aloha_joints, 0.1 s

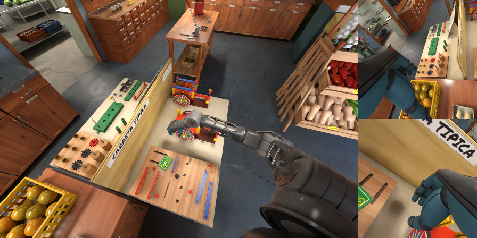R joints 1 46 -14 98 51 -50 -11, 506 -346 1055, 0 0 -100, 91 41 0, 31, tips 15 24 124, 24 69 125, 7 70 125, -10 40 66. L joints 37 78 6 113 98 -97 2, 420 401 1542, 0 0 -100, -88 47 0, 96, tips 15 12 123, 21 -106 124, 4 -106 125, -13 -107 122. Torso joints 731. Base. Head -48 55. Camera 209 -54 1805, 39 -43 -81, -74 -67 0
[0.647, 1.359, 0.102, 1.978, 1.711, -1.685, 0.031, 1.00, 0.015, 0.012, 0.123, 0.021, -0.106, 0.124, 0.004, -0.106, 0.125, -0.013, -0.107, 0.122, 0.019, 0.801, -0.250, 1.710, 0.894, -0.872, -0.195, 0.32, 0.015, 0.024, 0.124, 0.024, 0.069, 0.125, 0.007, 0.070, 0.125, -0.010, 0.040, 0.066, 0.731, 0.000, 0.000, 0.000, -0.830, 0.952]

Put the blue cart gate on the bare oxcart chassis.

[0.647, 1.360, 0.101, 1.978, 1.711, -1.685, 0.030, 1.00, 0.015, 0.012, 0.123, 0.021, -0.106, 0.124, 0.004, -0.106, 0.125, -0.013, -0.107, 0.122, -0.075, 0.752, -0.274, 1.789, 0.756, -0.834, -0.101, 0.32, 0.015, 0.024, 0.124, 0.024, 0.069, 0.125, 0.007, 0.070, 0.125, -0.010, 0.040, 0.066, 0.730, 0.000, 0.000, 0.000, -0.830, 0.953]
